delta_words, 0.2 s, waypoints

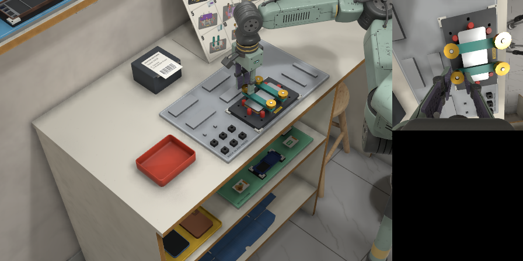R 97 1149 1247, 1 100 0, 56 0 -83, 27. Base. Camera 2080, -4 73 68, 100 5 0

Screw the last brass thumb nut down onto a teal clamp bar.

R cw 7 close 6 B500500500
